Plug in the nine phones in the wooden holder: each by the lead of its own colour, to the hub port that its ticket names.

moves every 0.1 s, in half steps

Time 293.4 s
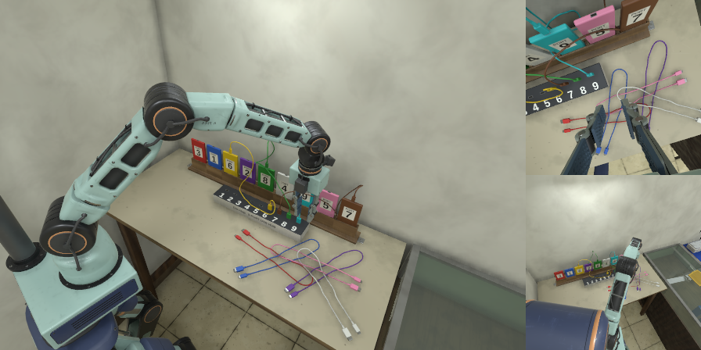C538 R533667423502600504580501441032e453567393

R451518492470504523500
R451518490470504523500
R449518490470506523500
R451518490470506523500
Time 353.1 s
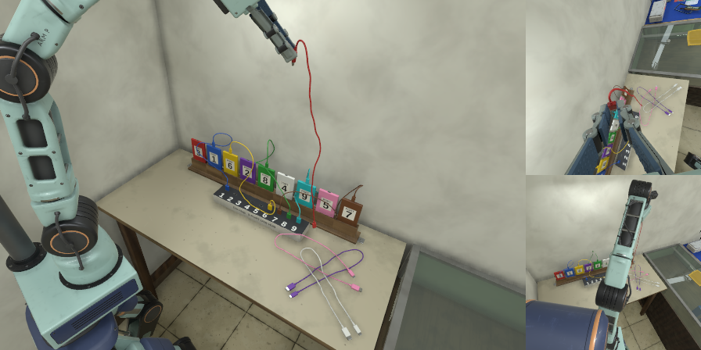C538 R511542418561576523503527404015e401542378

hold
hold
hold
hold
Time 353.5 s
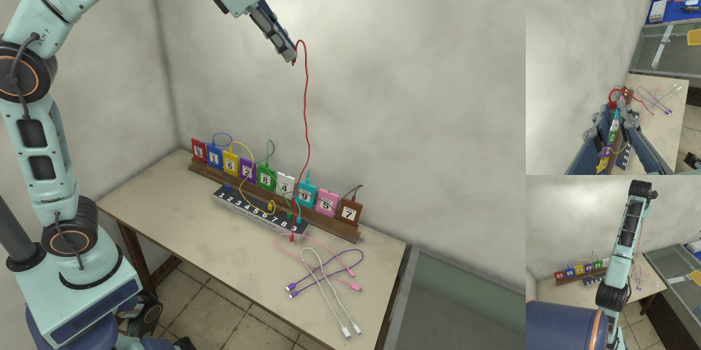C538 R511542418561576523503527404015e401542378

hold
hold
hold
hold
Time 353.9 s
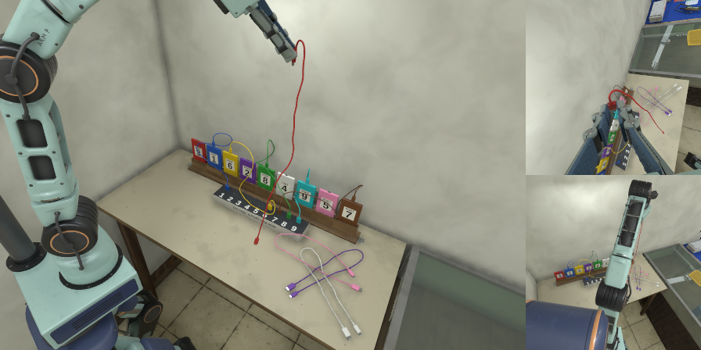C538 R511542418561576523503527404015e401542378

hold
hold
hold
hold
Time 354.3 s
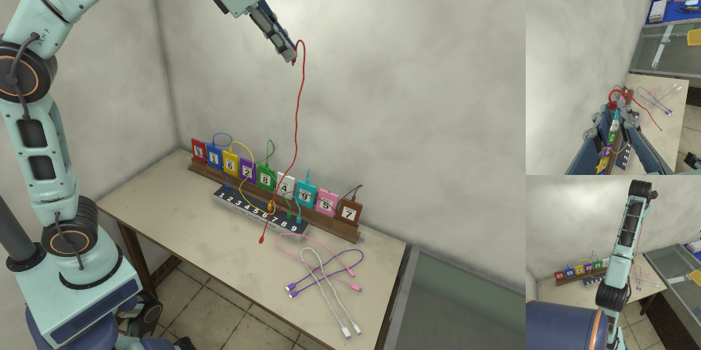C538 R511542418561576523503527404015e401542378

hold
hold
hold
hold
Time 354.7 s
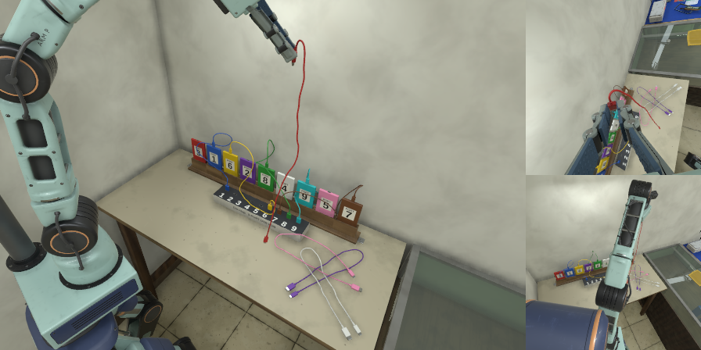C538 R511542418561576523503527404015e401542378

hold
hold
hold
hold
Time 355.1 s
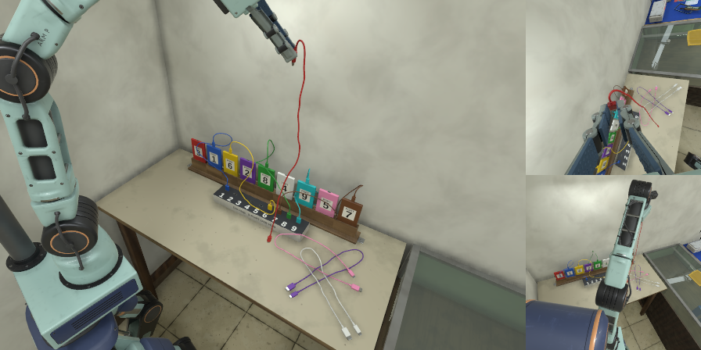C538 R511542418561576523503527404015e401542378

hold
hold
hold
hold
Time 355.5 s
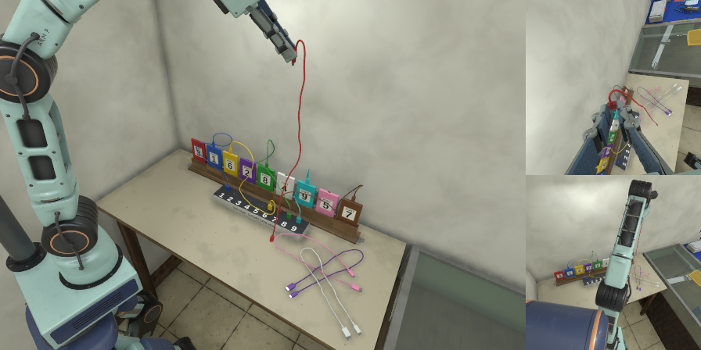C538 R511542418561576523503527404015e401542378

hold
hold
hold
hold
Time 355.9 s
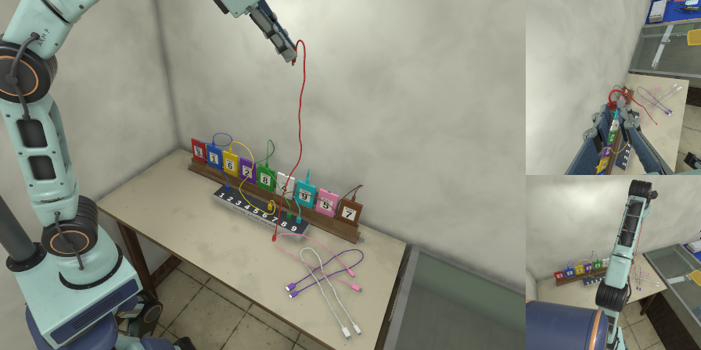C538 R511542418561576523503527404015e401542378

hold
hold
hold
hold
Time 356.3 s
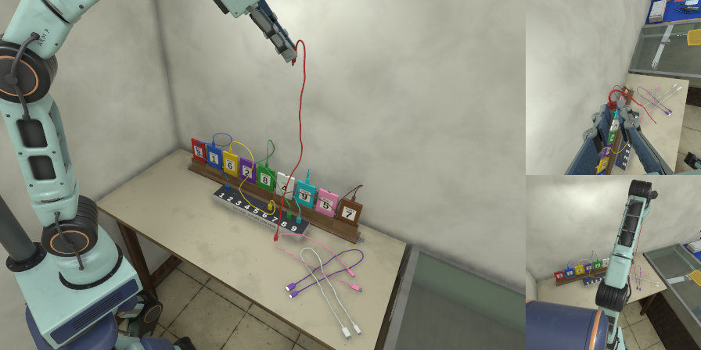C538 R511542418561576523503527404015e401542378

hold
hold
hold
hold
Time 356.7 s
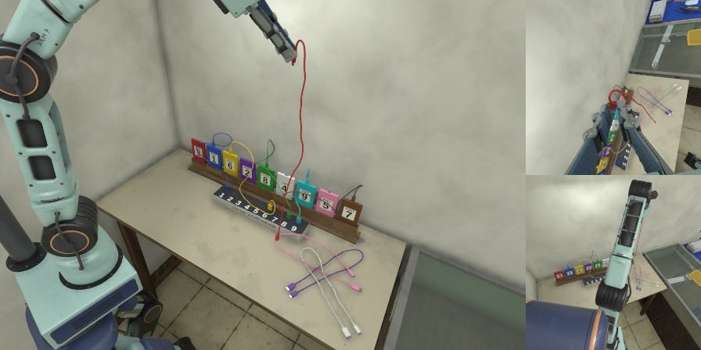C538 R511542418561576523503527404015e401542378

hold
hold
hold
hold
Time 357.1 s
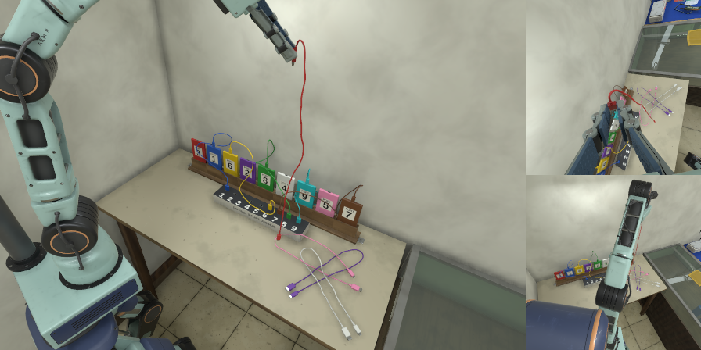C538 R511542418561576523503527404015e401542378

hold
hold
hold
hold
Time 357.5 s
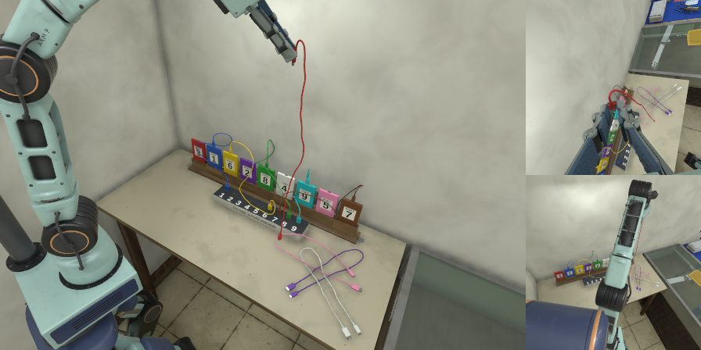C538 R511542418561576523503527404015e401542378

hold
hold
hold
hold
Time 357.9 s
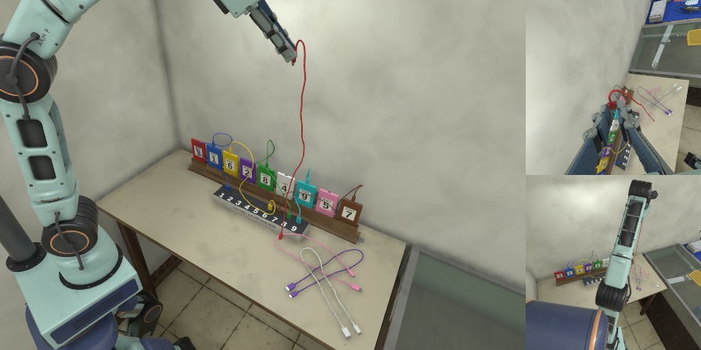C538 R511542418561576523503527404015e401542378

R485490495494496502500
R470480490489490504500
R454480488484486509500
R440492485482482514500
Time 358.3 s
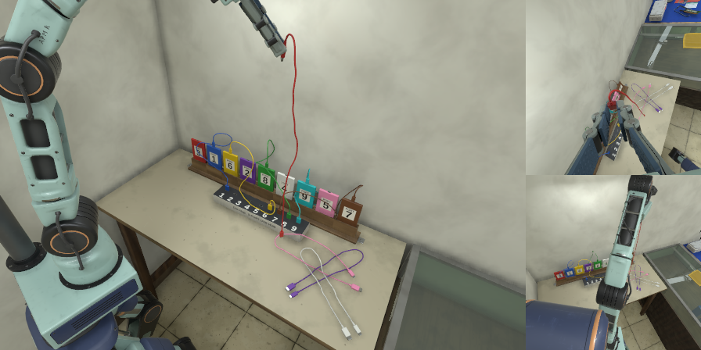C538 R504539415556580521510518402015e403542378

R428508488480478519500
R425526491480474521500
R429552505483472522500
R438576518487474522500
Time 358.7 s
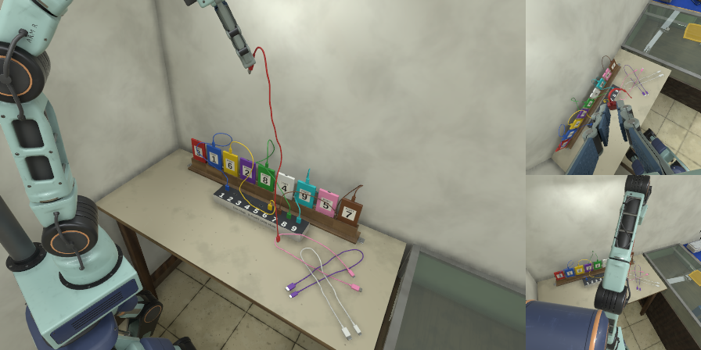C538 R488547415540590519527508404015e399541377

R456590531492474523500
R474596538496476521500
R490600545497478520500
R498600548497480520500
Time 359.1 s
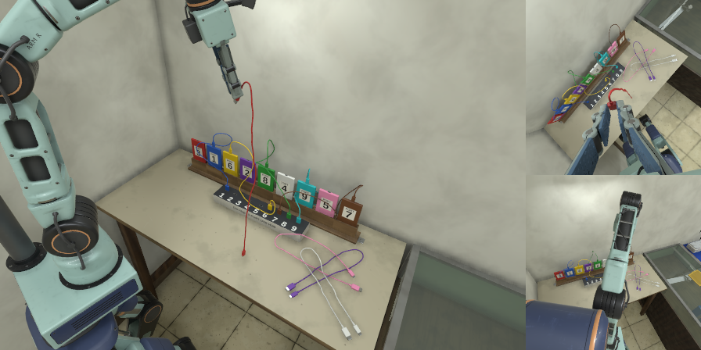C538 R483568423522595521542510410015e395541376

R502598549497480520500
R502598549497480520500
R502598549496480521500
R500598549497482519500
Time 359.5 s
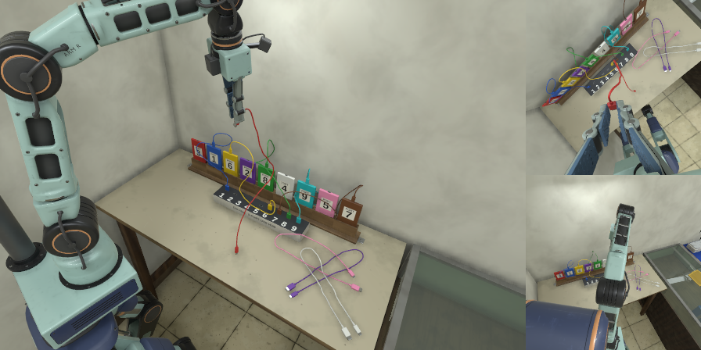C538 R483590434504598519553514416015e403542380

R500598549497482514500
R500594548498484512500
R500596548499484507500
R500596548501484502500
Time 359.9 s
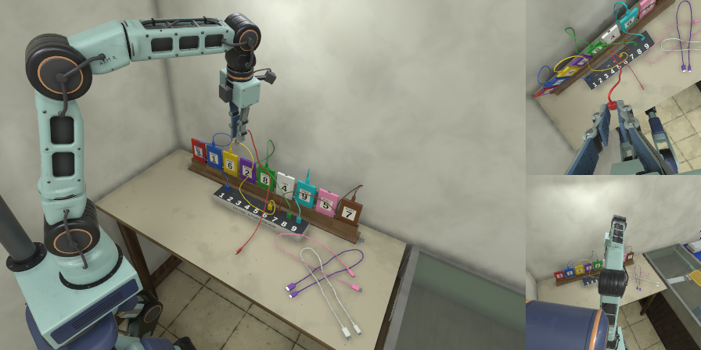C538 R483612444494598517562517423015e412544385

R497598546505484496500
R495598547510484492500
R495598547513484484500
R495598547515486479500
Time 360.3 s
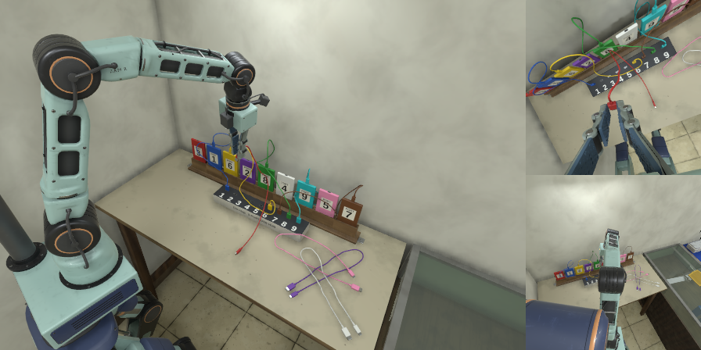C538 R482633455499597523572517432015e414545388

R495598545520486475500
R494596543523488471500
R494594539524490469500
R495588536524490469500
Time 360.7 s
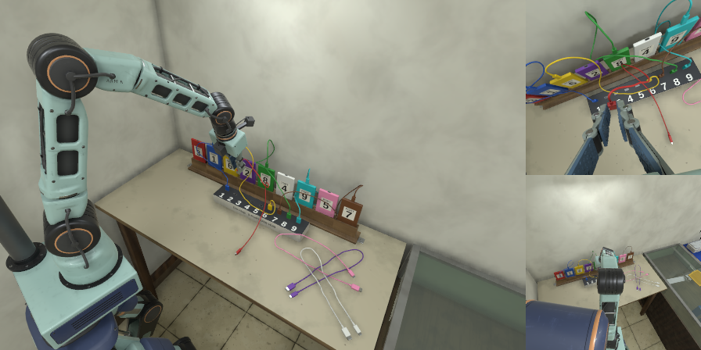C538 R480655464516591539580512442015e412544388

R500570526520494475500
R502548514516496481500
R501540513513496484500e540510482
R503542512511498485500e563516468
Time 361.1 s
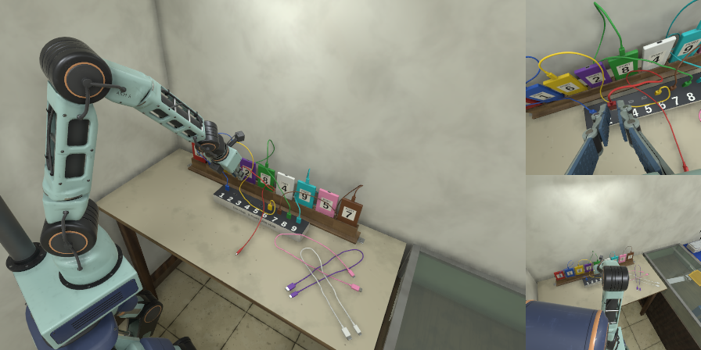C538 R480666467527583549583506445015e418546387

R504548511510498487500
R504550511510498487500
R505550513511498489500
R504548516509498490500
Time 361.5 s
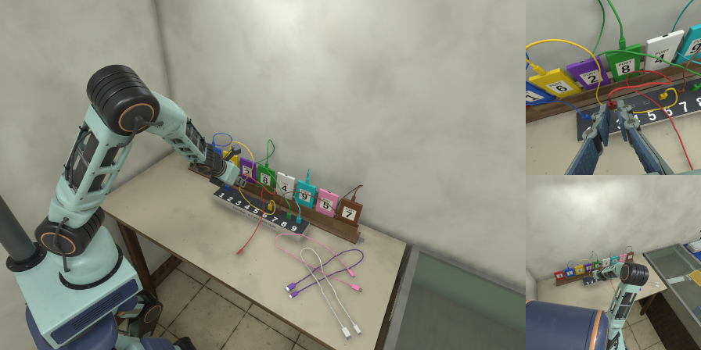C538 R481678469533577555584502446015e440555377

R505556517508498493500e586564489
R507562517504498494500e577564504
R507552512
R505536507
